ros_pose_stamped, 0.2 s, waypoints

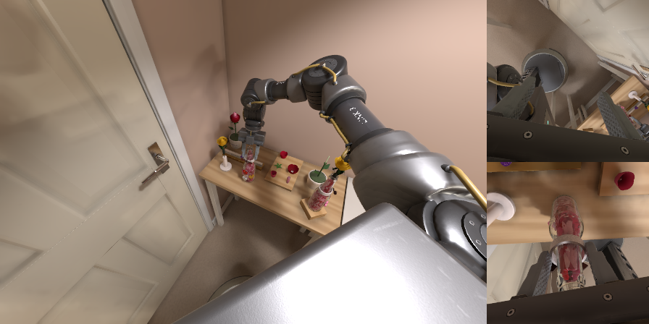R 587 -284 177, -19 18 -97, -67 -74 0, 48. L 232 268 631, 10 4 -99, 90 -44 7, 87. Base. Head -25 48. Camera 122 -33 716, 61 -28 -74, -42 -91 0
right_pose: {position: {x: 0.5872, y: -0.2838, z: 0.1771}, orientation: {x: -0.925, y: 0.356, z: 0.121, w: 0.049}}
right_gripper: {position: 0.0483}
left_pose: {position: {x: 0.2322, y: 0.2677, z: 0.6309}, orientation: {x: 0.846, y: 0.531, z: 0.053, w: 0.008}}
left_gripper: {position: 0.0868}
base: {forward: 0.0000, left: 0.0000, turn_left: 0.000}
head: {pan: -0.437, tilt: 0.837}

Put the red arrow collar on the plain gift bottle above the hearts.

right_pose: {position: {x: 0.5874, y: -0.2837, z: 0.1592}, orientation: {x: -0.925, y: 0.356, z: 0.119, w: 0.049}}
right_gripper: {position: 0.0442}
left_pose: {position: {x: 0.2322, y: 0.2676, z: 0.6309}, orientation: {x: 0.846, y: 0.531, z: 0.053, w: 0.008}}
